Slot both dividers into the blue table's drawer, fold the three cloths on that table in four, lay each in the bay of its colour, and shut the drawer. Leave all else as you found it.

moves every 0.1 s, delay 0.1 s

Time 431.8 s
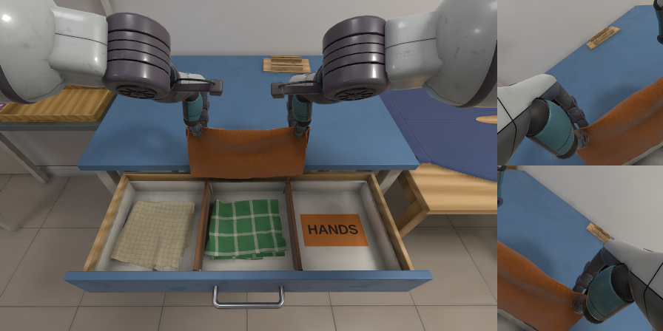C550 R530597363500600504496496600001t522548652i529570654m506568653e635513296 L472596364500600505493505400001t522453652i531431654m506431653e364510298 E500550

R500517553511500501500e489518515 L500517553512500499500e512519516
R499519553513500501500e489520515 L500519552513500499500e510520515
R499520552514500501500e489523515 L500520552514500499500e510525515
R499521551515499500500e488527514 L500522552515500500500e511527516
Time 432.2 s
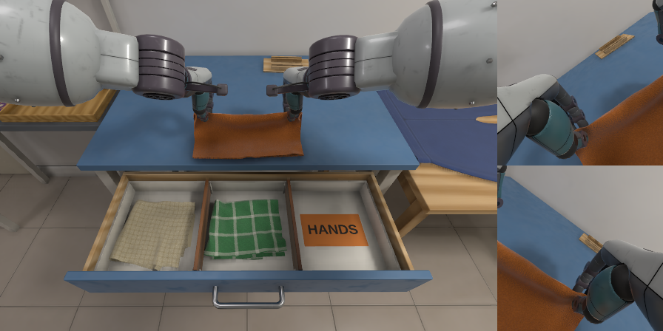C550 R530605385500598520496480598001t522548652i529570654m506569653e630520303 L472603386500598520493520402001t522452652i531431654m506431653e369517305 E500550

R500521551515500500500e488528514 L500522551515500500500e513527516
R500519545514500501500e488525512 L501519545513500500500e511526514
R500516537512500501500e490523510 L500515537511500499500e509524510
R500511528509500501500e492519507 L500511528509500499500e507519508
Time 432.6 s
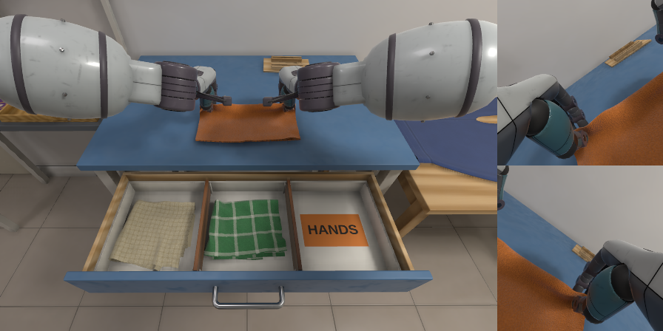C550 R531612402501594535496465594001t522548652i529570654m506569653e626528307 L472611403500594535493535406001t522452651i531431654m506431653e374525309 E500550

R499508520507500500500e494515505 L500508519507500500500e505515506
R500503511e497508503 L500503511i499511496e502509502
Re500504500 Le499504500
hold
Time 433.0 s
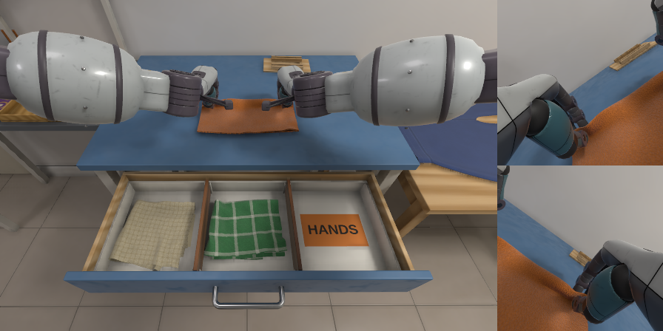C550 R531615410501591541496459591001t522548652i529570654m506569653e623533309 L472613410500591541493541409001t522452651i530430654m506431653e376531312 E500550

R500500500 L500500499501500499500
hold
hold
hold
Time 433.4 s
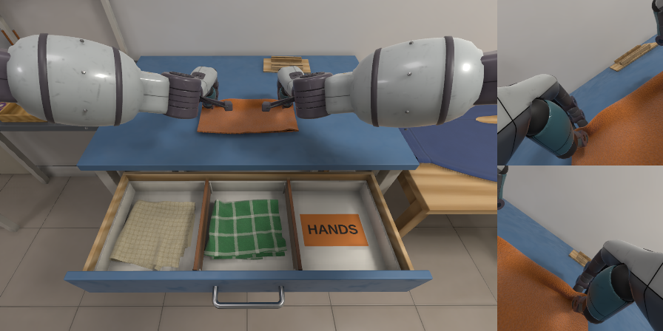C550 R531615410501591542496458591001t522548652i529570654m506569653e624534310 L472613410501591542494542410001t522452651i530430654m506431653e376532312 E500550

hold
L500499501
hold
L500500501
hold
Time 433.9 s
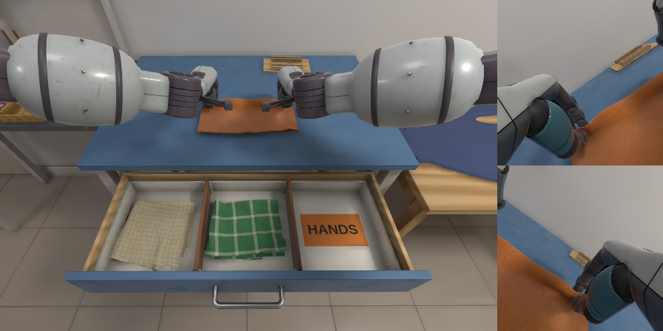C550 R531615410501591542496458591001t522548652i529570654m506569653e624534310 L472613411501591542494542410001t522452651i530430654m506431653e376532312 E500550

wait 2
Rt501511497i500492497m500499500 Lt501490497i499508497m500501500
Rt500499499i500501499m500506501 Lt500501500i499499499m500494501
Rt499486501i500512500m500514501 Lt500514501i500488500m500486501
Rt499482501i500515500m500516501 Lt500518502i500485500m500484501
Rt499484502i500514501 Lt500516502i500486501
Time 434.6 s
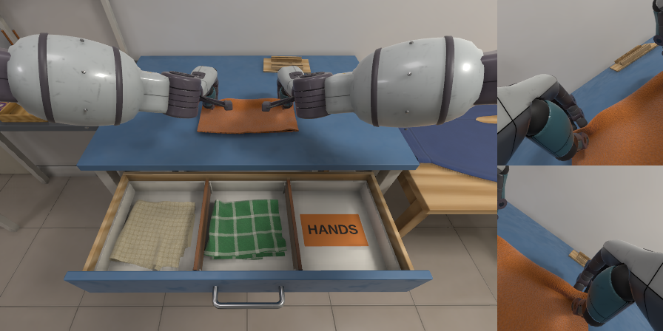C550 R531615410501591542496458591017t522541652i530577654m506579654e624534310 L472613411501591542494542410017t522459652i530423654m506421654e376532312 E500550

Ri500506500 Li500493501
Rt500495500m500501500 Lt500505500i500498500
Lt500504500
Rt501496500 Lt500504500
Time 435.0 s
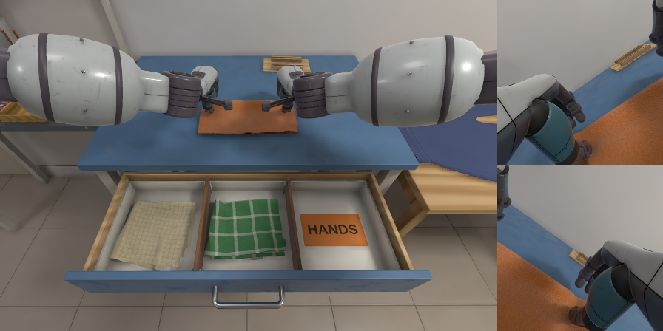C550 R531615410501591542496458591035t521531653i530586654m506586655e624534310 L472613411501591542494542410035t522469653i530414655m506414654e376532312 E500550

hold
Lt500504500
hold
Rt500497501
Lt500503501
Rt500497501
R500494500 L500494500e499493499
R500481500 L500481500e499486498
R503469499499498500500 L497469499499502501500e495478494
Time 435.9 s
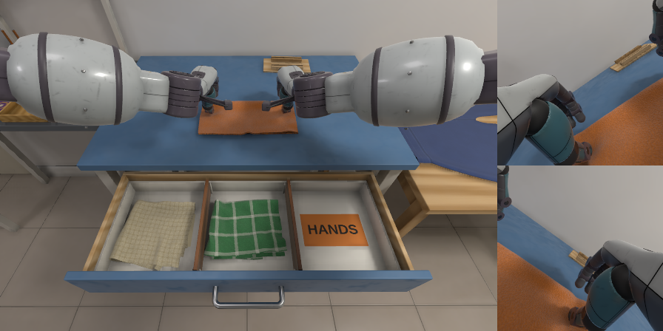C550 R531614410501591542496458591037t521529653i530586654m506586655e624533309 L472612411501591542494542409037t521471653i530414655m506414654e376531312 E500550

R508463496495494499500t500501500e506486493 L492464496495506502500t500499500e489470488
R514468494491491498500t500502500e515465484 L486469494491509503500t500497500e486467483
R518476493488488497500e513457482 L483477493488512503500e486466482
R520482493487486497500e511458482 L481485493487514503500e490464483
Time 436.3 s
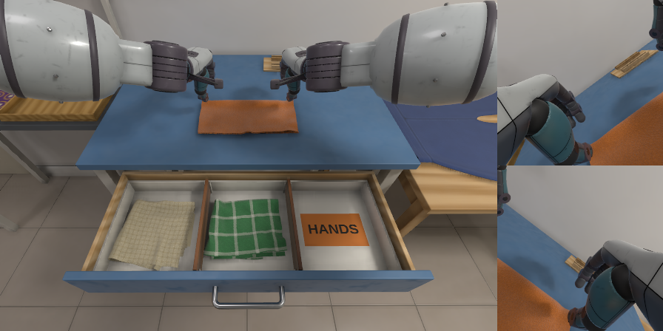C550 R533601408500593536489464593038t521528654i530586654m506586655e628524305 L469599409501593537486536408038t521472653i530413655m506414654e372519307 E500550

R520492492486486497500e508467484 L480493492486514503500e492470485
R521492493486486497500e506471486 L481493493487514503500e492478486
R521492493486486497500e506481489 L480494493486514502500e492488488
R519492493486486497500e507492491 L480494493486514502500e492496491
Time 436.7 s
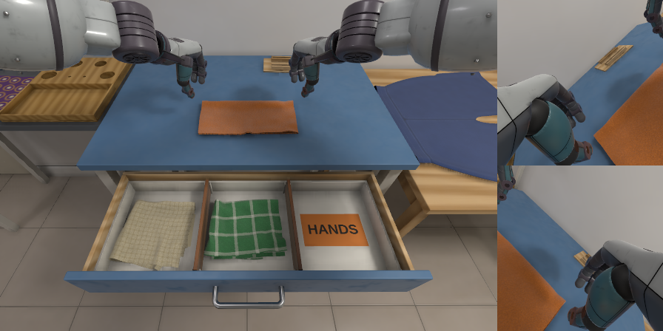C550 R541597404498598519470482594037t521529654i530586654m506586655e632510299 L462596405502598519467519408036t521470653i530413655m506414654e368508301 E500550

R519493493486486497500e507503494 L481495493486514503500e493501494
R515494494489489498500e506508497 L485497494489511503500e496503497
R508498497494494499500 L493499497494506501500e499500499
Le501500501
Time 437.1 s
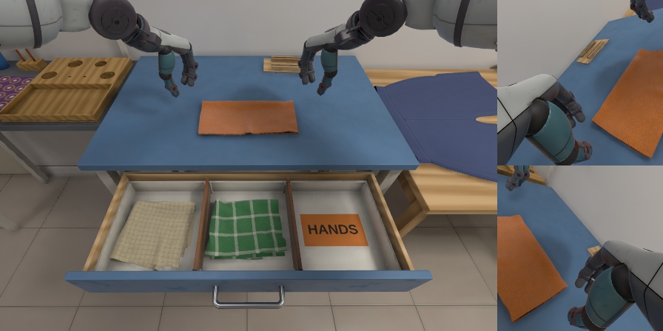C550 R548593400500600502452498588037t521529654i530586654m506586655e635509296 L454594402500600502450502414036t521470653i530413655m506414654e365508298 E500550

L500500500
hold
hold
hold
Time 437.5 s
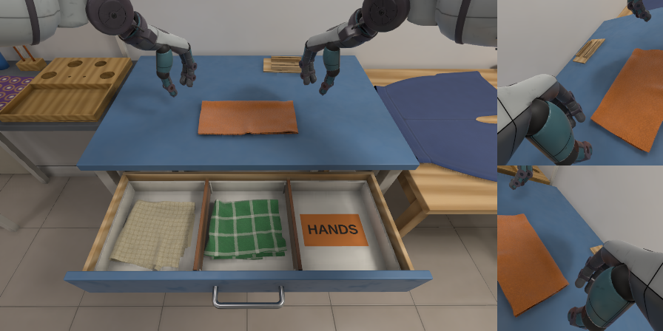C550 R549594400500600500451500587037t521529654i530586654m506586655e635510296 L454594401500600500448500414036t521470653i530413655m506414654e365508298 E500550

hold
hold
R488503502500493500500t500497500i500503500m500503500 L510502497500507500500t500504500i500497500m500497500
R477506505500486500500t500494500i500507500m500507500 L521505494500514500500t500507500i500493500m500493500
R470509507499483500500 L527508493500518500500i500494500
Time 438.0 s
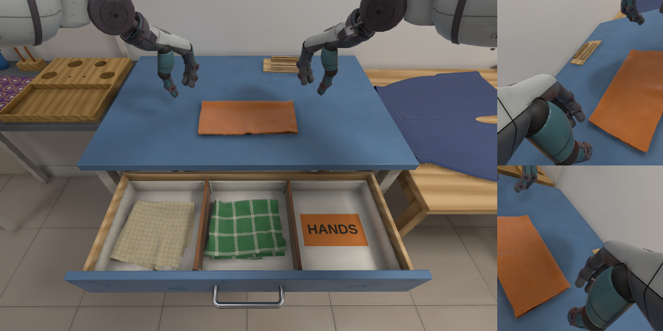C550 R546594401500600500446500584040t521528654i530588654m506588655e634511297 L456594401500600500443500418040t521472654i530412655m506412654e365508299 E500550

R470509508499482500500 L527508493500518500500e509512512
R469508506500482500500 L528507493500519500500e510511512
R470507506500482501500t500499500e481517519 L529506492499519500500
R471507505500482501500e480518519 L529506491499519500500
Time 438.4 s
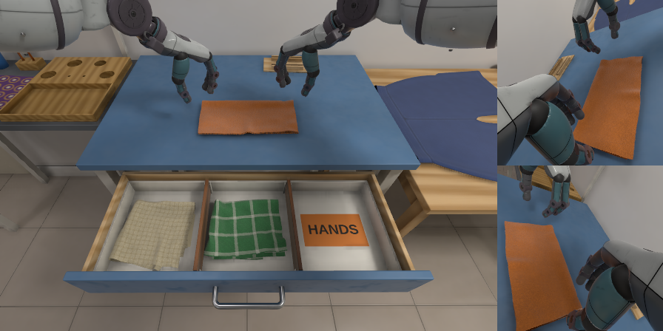C550 R534597403500600500426501568049t521523654i530593654m506593655e627517304 L468597397499600501424500435050t521477653i530407655m506407654e369513303 E500550

R470508506500482501500e478520519 L528506492500518499500
R470511506500482500500e476523520 L527510492499518499500
R469507507500482500500e473520520 L528506493500519499500
R469508506500481500500e471519519 L528508491499519500500
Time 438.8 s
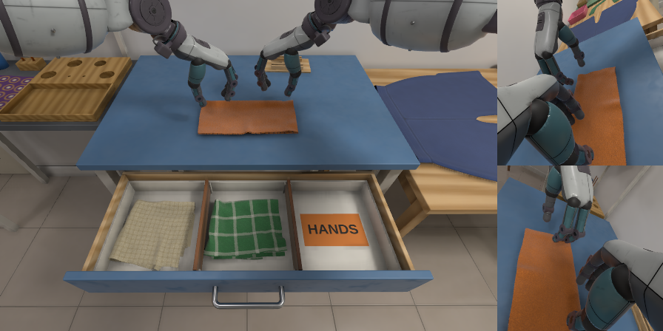C550 R521600406500600500411500546050t521523654i530593654m506593655e618524312 L479599394499600500409500458050t521477653i530407655m506407654e374519309 E500550

R470506507500481501500 L528505492500519500500
R471509505500482500500 L528508492499518500500
R470510506500482500500 L528509493500518500500
R470513507500483500500 L527512493500518500500
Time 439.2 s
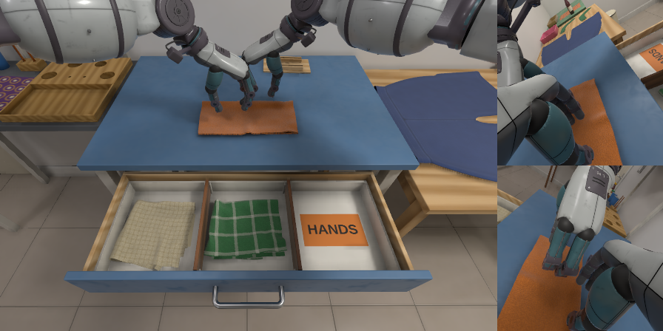C550 R509604409500600500402500522050t521523654i530593654m506593655e606533321 L491603390499600500401499483050t521477653i530407655m506407654e381527315 E500550

R473519506500484500500e462518515 L525518493500517500500e523517515
R483526503500490500500e473516510 L516525496499511500500e516516511
R492529501500496500500e486515504 L507529498e509516507
R499526500 L501526499e503514502
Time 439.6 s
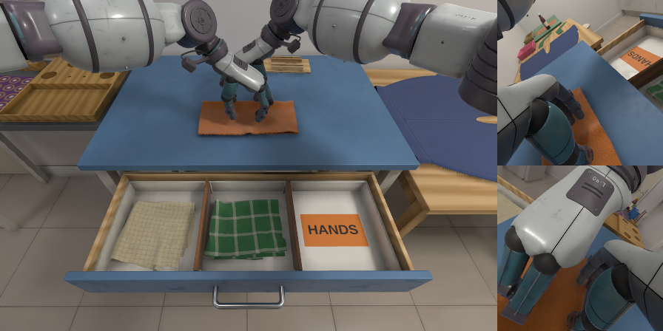C550 R500612411500600499400500503050t521523654i530593654m506593655e592541326 L499611388499600500400499503050t521477653i530407655m506407654e390533321 E500550

R500516500 L500517500e502508501
R501508499 L500508500
R501505500
L499505500
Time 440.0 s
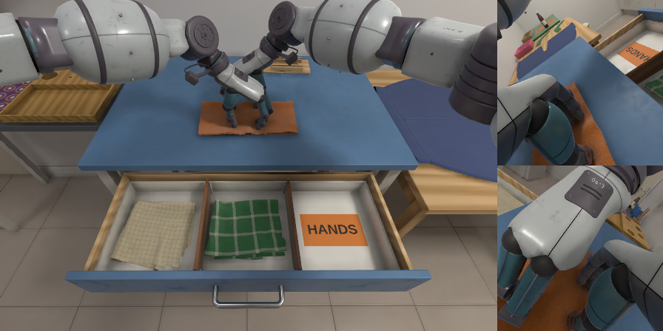C550 R500618412499600500400499503050t521523654i530593654m506593654e590545328 L499616389499600500400499503050t521477653i530407654m506407654e391538322 E500550

Rt501500499
Rt501503499i500499500m500499500 Lt500496500i500501500m500501501
R501506500t501507500i500496500m500495500 L499506500t500492500i500505500m500504501
Rt500510500i500492500m500492500 L499507500500500501500t500489500i500508500m500508500
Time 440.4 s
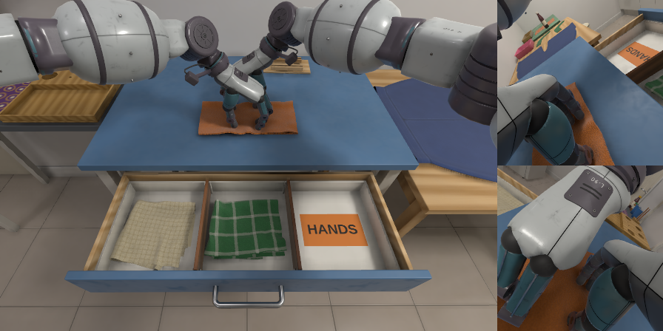C550 R500618412499600500400499503049t521524653i530593654m506593654e590545327 L499616388500600500400500503048t521476654i530407654m506407654e391538322 E500550

R501507501t500511500i500490500m500489500 Lt500488500i500511500m500510500
Rt500511500i500489500m500489500 Lt501488500i500512500m500511500
Rt500510500i500489500m500490500 Lt501495499i500511500m500511500
Rt500505500i500496500m500496500 Lt501495499i500505500m500505500
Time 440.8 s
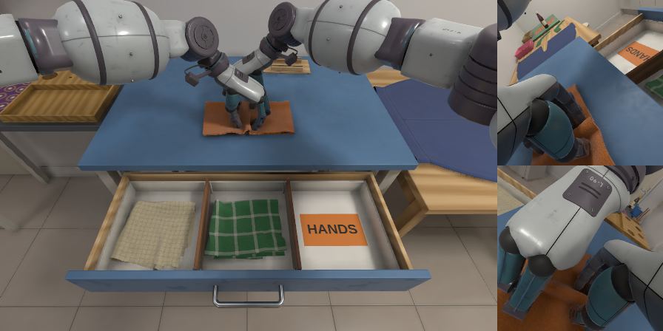C550 R500618412499600500400499503025t521535653i530581654m506580654e590545328 L499616388500600501400499503023t521463654i530420655m506420654e391538322 E500550

R501507501t500504500i500496500m500497500 Lt500499500m500501500
Rt501505498i500497499 Lt501487497i500507498m500502499
Rt502518495i500488497m500494498 Lt503474491i500516494m500507497
Rt504530489i500481493m501490496 Lt504466487i500521492m500511496
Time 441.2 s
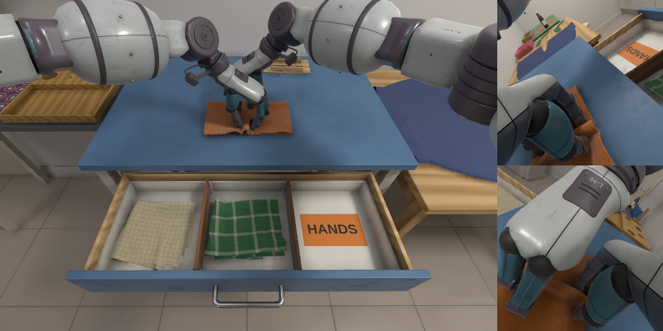C550 R500618412499600500400499503015t521540653i530576654m506576654e590545328 L499617388499600501400499503012t521457652i530426654m506424653e391538322 E500550

Rt503529489i500482493m501490496 Lt504474489m500509497
Rt502524490i499485494 Lt503477491i499515495m500507498
Rt502520492i499487496m500494498 Lt502479492i499514495
Rt501517494i499489497 Lt502482494i499512496m501506499
Rt501513496i500491498m500495499 Lt502486495i499510497m501504499
Rt500509497i500494498m500496499 Lt501490497i499507498m500503500
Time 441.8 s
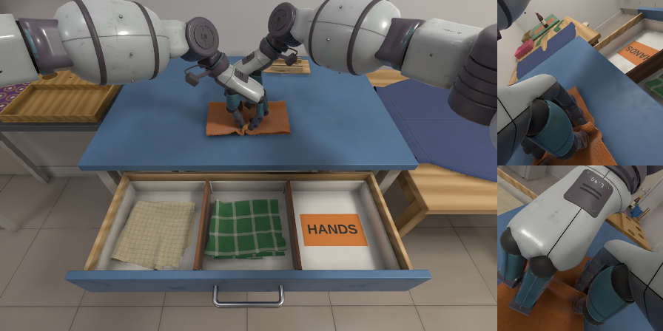C550 R500618412499600500400499503005t522546651i530571653m506572653e590545327 L499617389499600501400499503005t522453652i530428653m506427653e391538322 E500550

Rt500509497m500496499 Lt501490497
Rt501513496i500492498m500495499 Lt501488496i500508497m500504499
Lt502487496i500509497
R502504501 L499504501
R502502501t501514495i499492497 L499502501
Rt501515495i499491497m500495498
R501501501 L499501500
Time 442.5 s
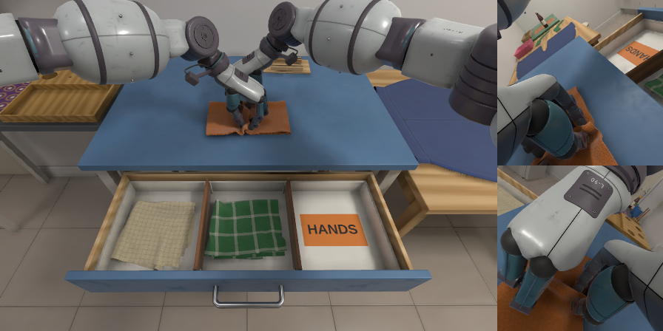C550 R500618411499600500400499503005t522545652i530570654m506571654e591545327 L499616388499600501400499503006t522454652i530428654m506427653e391538322 E500550

R501493501 L499493500t501486496
R501484501 L500484501
R501477500 L500477501
R501476499 L500476500i500510497m501505498e500487500
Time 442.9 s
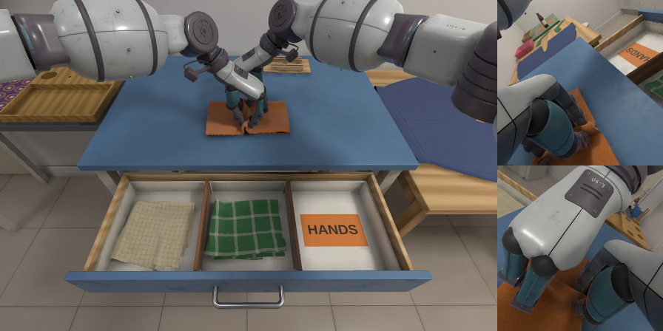C550 R500615411500600500400500503005t522545652i529570654m505570654e591543327 L499613388499600500400499503006t522453652i530428654m506427654e391536321 E500550

R501484499 L500484499e500489500
R500494500 Lt501486495
hold
Lm500505498
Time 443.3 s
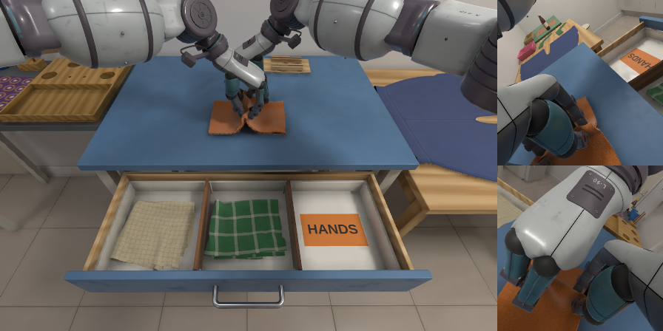C550 R500608411500600500400500503005t522545652i529570654m505570654e592540327 L499606388499600500400499503006t522454652i530428654m506427654e390532321 E500550

hold
hold
hold
L500500499
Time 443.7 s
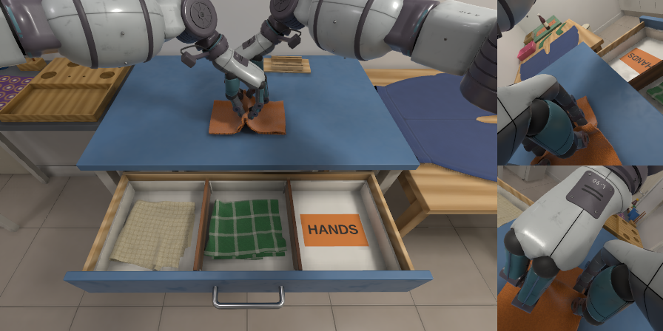C550 R500608411500600500400500503005t522545652i529570654m505570654e592540327 L499606388499600500400499503005t522454652i530428654m506427654e390532321 E500550

hold
hold
hold
R500493499 L500493498
R500484497500499500500e502487499 L500485496
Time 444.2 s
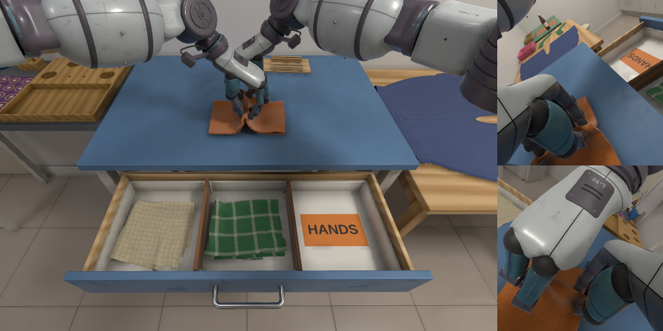C550 R500608411500600500400500503005t522545652i529570654m505570654e592540326 L499606388499600500400499503005t522454652i530428654m506427654e390532321 E500550

R500474494 L501474494
R500467490 L501467490500500499500
R501461484 L502461484e491479493
R503457478500499499500e519475491 L503457478e488474491
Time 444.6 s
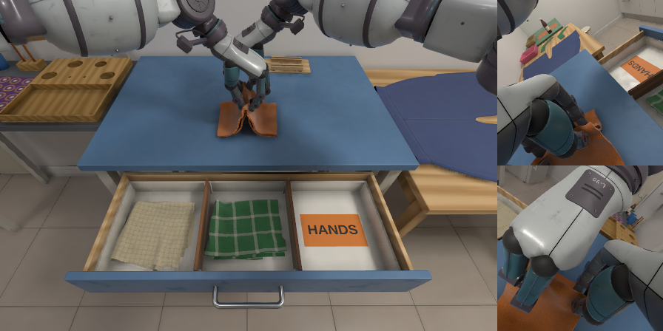C550 R500597408499600500400499502005t522545652i529570654m505570654e594535326 L500596385500600500400500503005t522454652i530428654m506427654e388528319 E500550

R506460470e524473488 L506460469499499500500e487476489
R508466464e529476485 L508467463e486479488
R510478456e533483483 L509478456e485482487
R512486452e537487479 L511485452e486483487
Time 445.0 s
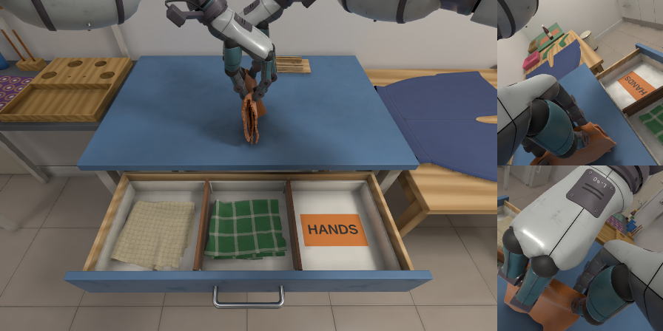C550 R502582395500600501400500501005t522545652i529570654m505570654e604524321 L502580372500600500400500502005t522454652i530428654m506427654e383518315 E500550

R513493449e538491477 L512493448499500499500e488485488
R514497447e537494476 L512497446e490486489
R514499446e537495474 L512499446
R514501446e533496475 L512500445
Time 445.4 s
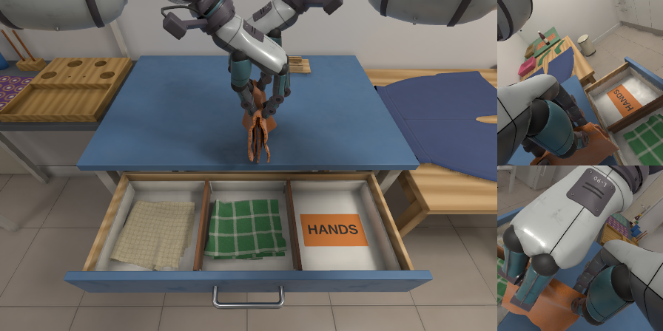C550 R507579374500600501400500501005t522545652i529570654m505570654e619520312 L506578351500600500400500502006t522454652i530428654m506427654e378511310 E500550

R514502446e532496474 L513501445
R514503446e530498474 L513502446
R514506449e529500474 L513506448
R514514452e526505476 L512514451
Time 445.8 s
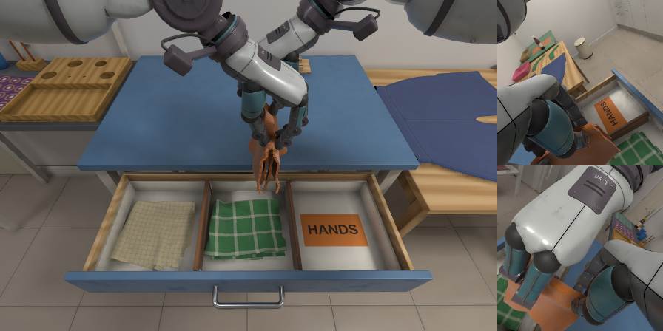C550 R512579352500600501400500501005t522545652i529570654m505570654e632518301 L511578328500600500400500501006t522454652i530428654m506427654e377505307 E500550

R512521460e523507479 L511520459
R512530467e517512484 L510529467
R516535478e516515485 L514534477
R521537486e517518483 L520537485e526511521
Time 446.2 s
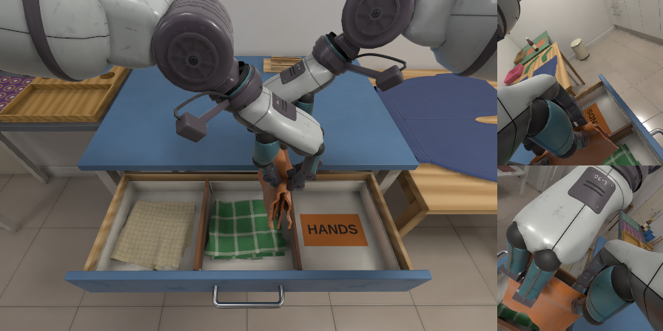C550 R516589336500600500400500501005t522545652i529570654m505570654e641521292 L515588313500600500400500502006t522454652i530428654m506427654e380501308 E500550

R528535494500500500500e519517481 L528534493
R535533498500500499500 L534533497500500499500
R541530501500500497500 L540529499500500497500e541515526
R545526502500500496500 L545527500500500496500e543519526
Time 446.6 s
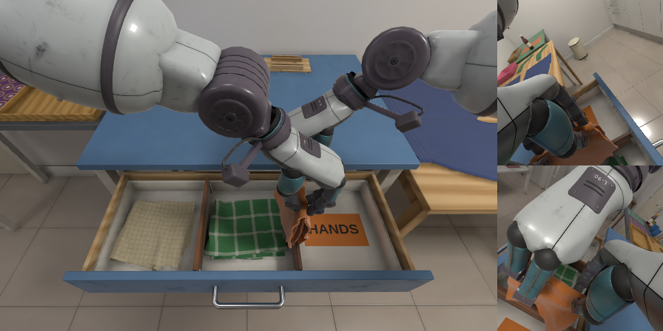C550 R528602332501600500400501501005t522545652i529570654m505570654e648527284 L527601309501600499400501502006t522454652i530428654m506427654e392505317 E500550

R545529502500500495500 L545529500500500495500
R544534502500500494500 L543534500500500493500
R541537503500500492500 L540537501501500491500
R539540503500500491500e506507490 L538540500501500491500
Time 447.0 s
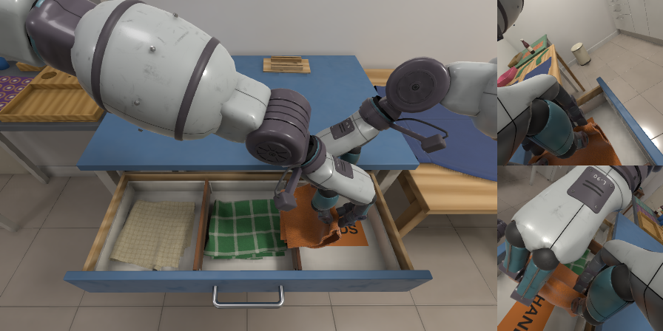C550 R546615332508600500400508501005t522545652i529570654m506570654e655532274 L545613309508600498400508502006t521454652i530428654m506427654e408517327 E500550

R537542502500500491500e504507493 L536542499501500491500
R536541502501500491500e503508494 L536541500501500491500
R532537502501500492500e502508496 L532538499500499492500
R527531502501500493500e501505498 L526532500500499493500
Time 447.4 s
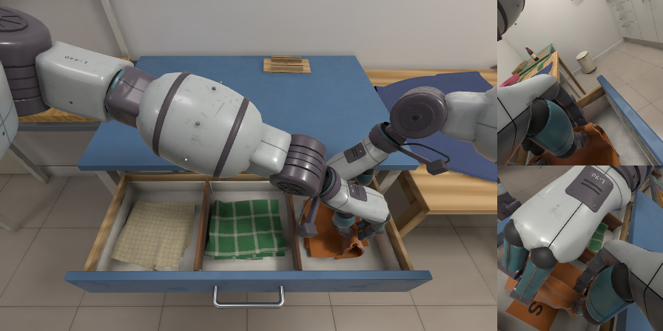C550 R561632332519598499402519501005t523545652i530570654m506570653e657537270 L560630309519598499402519502006t521454652i530428654m506426654e417542331 E500550

R520523502500500495500 L519525499501500494500
R514516502501500496500 L514517500501500495500
R508509502 L508509500
hold
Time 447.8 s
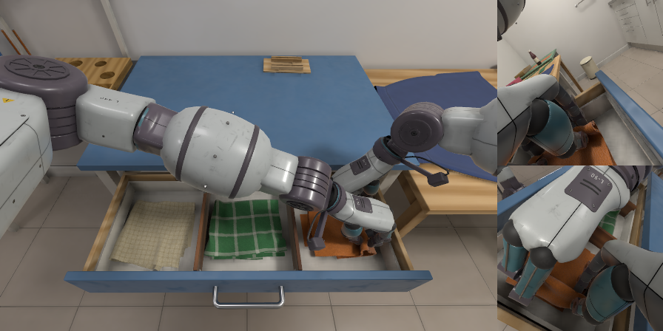C550 R569640332525597499403525501005t523545652i530570654m506569653e658538269 L568639309525597499403525502006t520453652i530428654m506426654e422558330 E500550

hold
L500502499
Lm500506498
Rt500509497i500497498m500500499 Lt502493497i499505498m500502499
